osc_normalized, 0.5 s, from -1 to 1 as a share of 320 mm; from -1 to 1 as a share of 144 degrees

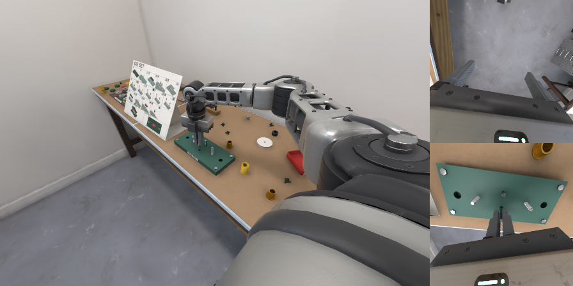R 497 -378 850, -1 0 -100, -94 -34 1, 7. L 449 187 1144, 0 0 -100, 0 100 0, 110. Base. Head -46 40. Camera 99 -61 1267, 53 -55 -64, -72 -70 0

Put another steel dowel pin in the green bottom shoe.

[-0.001, 0.002, -0.044, 0.000, 0.000, 0.000, 1.00, 0.000, 0.000, 0.000, 0.000, 0.000, 0.000, -1.00, 0.000, 0.000, 0.000, 0.000, 0.000]
